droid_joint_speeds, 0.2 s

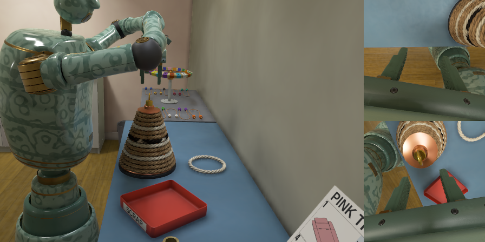R joints 111 7 -75 99 -123 132 138, 380 27 367, 1 0 -100, 100 -1 1, 52. L joints 146 65 -112 126 159 -119 89, 357 282 369, 1 0 -100, -19 -98 -1, 58. Torso joints 302. Base. Camera 438 -1167 598, 6 95 -31, 100 -4 6

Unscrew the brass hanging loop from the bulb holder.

[-0.21, -0.28, 0.23, -0.10, -0.47, 0.38, 1.75, 0.53, 0.02, 0.00, 0.00, -0.01, 0.02, -0.02, 0.00, 0.48, -0.006, 0.000, 0.000, 0.00]
